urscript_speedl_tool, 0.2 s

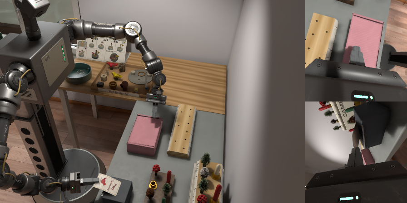R -235 1120 714, 97 11 19, -12 99 3, 0. L 34 1076 1116, -11 82 -56, -98 0 20, 0. Base. Camera 1229, 2 66 75, 100 -2 0

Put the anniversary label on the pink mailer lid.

speedl(in_tool([-0.134, -0.040, 0.081, 0.01, -0.02, -0.01]), a=5) # right
rq_move(255) # right
speedl(in_tool([0.000, 0.000, 0.000, 0.00, 0.00, 0.00]), a=5) # left
rq_move(255) # left
set_base([0.000, 0.000, 0.00])
